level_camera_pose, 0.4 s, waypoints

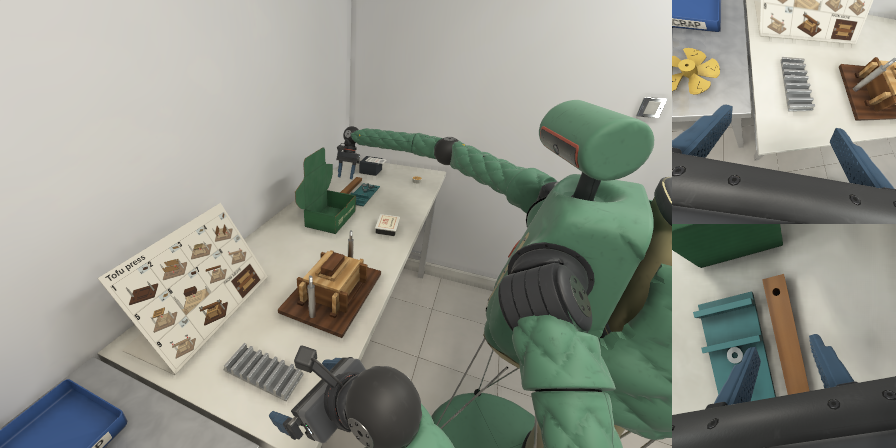R 47 652 1630, -16 93 -34, -91 0 42, 56. L -53 520 347, -52 66 54, 67 -8 74, 110. Base. Camera 753, 0 50 87, 100 0 0
R512663657484593466409500542056 L487630337448566554567492574110 B500500500

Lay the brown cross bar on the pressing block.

R517684669484592465409500541056
